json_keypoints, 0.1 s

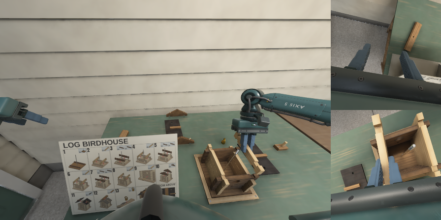R 340 -356 191, -50 6 -86, 10 99 1, 13. L 428 423 328, 47 -1 -88, -2 -100 0, 63. Base. Head -5 38. Camera 115 -8 590, 78 -7 -62, -9 -100 0
{"right": {"points": [400.2, -363.5, 294.8, 338.2, -372.9, 191.2, 341.6, -340.0, 191.4]}, "left": {"points": [371.5, 424.1, 434.0, 427.0, 382.0, 327.9, 428.3, 464.5, 327.9]}, "base": [0.0, 0.0, 0.000], "head": [-0.088, 0.664]}

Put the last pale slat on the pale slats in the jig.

{"right": {"points": [391.9, -365.4, 261.8, 331.1, -374.3, 158.2, 331.3, -354.0, 158.4]}, "left": {"points": [371.7, 424.2, 433.8, 427.1, 382.1, 327.7, 428.4, 464.6, 327.8]}, "base": [0.0, -0.1, 0.000]}
